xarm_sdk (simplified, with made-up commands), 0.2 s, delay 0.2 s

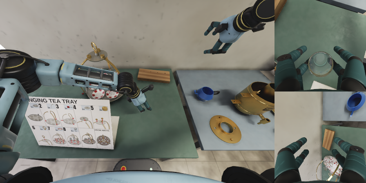R 580 -330 411, 64 0 -77, -77 0 -64, 68, tips 19 -42 131, 19 42 131, -19 40 131, -19 -40 131. L 426 -42 140, 13 -39 -91, -95 -30 0, 68, tips 18 42 131, 19 -42 131, -19 -26 133, -19 28 133. Base. Head 0 52. Camera 129 -2 636, 61 0 -79, 0 -100 0
right.set_servo_cartesian([579.9, -329.8, 411.0, -140.0, 0.2, -90.0])
right.set_gripper_position(516)
right.move_thumb(18.7, -41.7, 131.1)
right.move_index(18.6, 42.3, 130.7)
right.move_middle(-18.6, 40.2, 131.0)
right.move_ring(-18.6, -40.2, 131.2)
left.set_servo_cartesian([425.7, -41.8, 139.9, -179.7, -24.4, -72.8])
left.set_gripper_position(515)
left.move_thumb(18.3, 42.0, 131.2)
left.move_index(18.6, -41.9, 131.1)
left.move_middle(-18.6, -25.8, 132.6)
left.move_ring(-18.6, 28.0, 133.3)
base.move(0.0, 0.0, 0.0)
head.move(0.0, 52.1)

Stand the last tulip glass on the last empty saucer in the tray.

right.set_servo_cartesian([579.7, -329.7, 411.0, -140.1, 0.1, -90.1])
right.move_thumb(18.7, -41.8, 131.1)
right.move_middle(-18.6, 40.3, 130.9)
right.move_ring(-18.6, -40.2, 131.1)
left.set_servo_cartesian([486.2, 78.0, 140.7, -179.7, -24.2, -62.5])
left.set_gripper_position(514)
left.move_thumb(18.3, 42.1, 131.2)
left.move_index(18.6, -41.7, 131.4)
left.move_middle(-18.6, -14.1, 130.1)
left.move_ring(-18.6, 16.7, 131.0)
base.move(0.0, -0.1, 0.0)
